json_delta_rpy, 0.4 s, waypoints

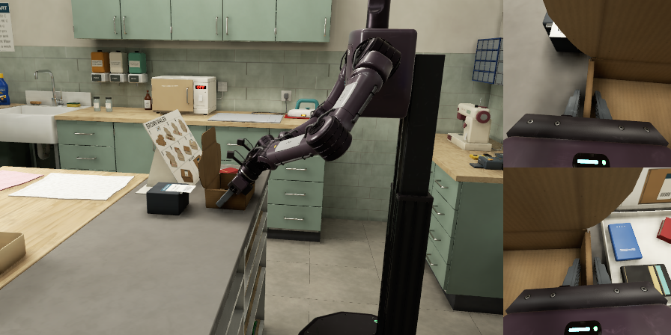R 537 -60 28, 67 -4 -74, 0 -100 6, 26. L 536 151 25, 66 6 -75, 0 -100 -7, 25. Base. Camera 254 1525 517, 13 -96 -26, -99 -13 2

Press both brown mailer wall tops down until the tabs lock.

{"right": {"position": {"x": -1.0, "y": -2.3, "z": -12.4}, "rotation": {"roll": -0.5, "pitch": -0.3, "yaw": 0.1}, "grip": 0.19}, "left": {"position": {"x": -1.3, "y": 1.5, "z": -12.9}, "rotation": {"roll": 0.3, "pitch": -0.6, "yaw": -0.1}, "grip": 0.21}, "base": {"forward": -0.5, "left": 0.3, "turn_left": 0.0}}
